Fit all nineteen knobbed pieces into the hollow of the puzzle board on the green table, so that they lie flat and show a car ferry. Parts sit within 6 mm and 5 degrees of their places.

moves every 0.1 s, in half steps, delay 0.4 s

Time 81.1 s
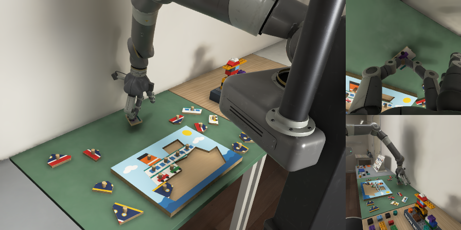C531 R484677542493600502523500597007t500483675i530617663m500513677r470616664e504532477

R591500438499418497500r500492505
R591500436498416499500i500497502
R593500436498416499500i500496502
R593500436498418499500
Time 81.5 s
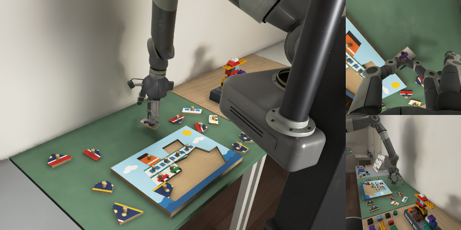C531 R503675528493600498464499593007t500483675i530607671m500513677r470606671e517516487

R589502437498420499500
R578504444498428499500i500497501
R564506454498440499500
R548510465501456498500i500496502
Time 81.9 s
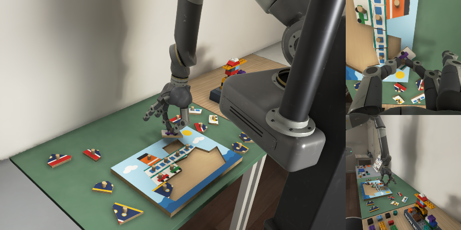C531 R523675514496600495415499553007t500483675i530603673m500513677r470600675e536508500

R534514475501470498500i500496502
R520518485498484499500
R511518493498492499500
R505514497
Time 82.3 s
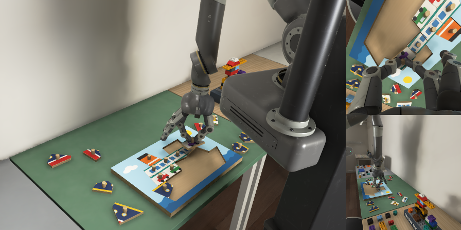C531 R539676502499600494400499504007t500483675i530599674m500513677r470600675e546508507

R500510500
R499508502
hold
hold
